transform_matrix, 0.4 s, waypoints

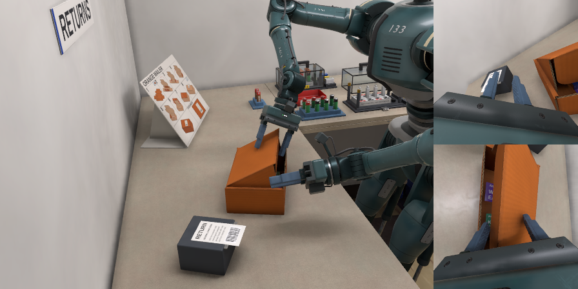R 460 12 120, 42 30 -86, 89 3 45, 72. L 503 256 148, 98 -13 -16, -20 -72 -66, 30. Base. Camera 699 1131 681, -6 -90 -43, -99 11 -8
right matrix: -0.159 0.892 0.423 0.460 0.954 0.029 0.297 0.012 0.253 0.451 -0.856 0.120; gripper: 0.072
left matrix: 0.028 -0.202 0.979 0.503 -0.679 -0.723 -0.130 0.256 0.734 -0.661 -0.157 0.148; gripper: 0.030
base: 0.000 0.000 0.000

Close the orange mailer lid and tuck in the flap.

right matrix: -0.081 0.985 0.151 0.451 0.958 0.035 0.283 0.011 0.274 0.168 -0.947 0.104; gripper: 0.076
left matrix: -0.119 -0.216 0.969 0.522 -0.843 -0.495 -0.213 0.293 0.525 -0.842 -0.123 0.151
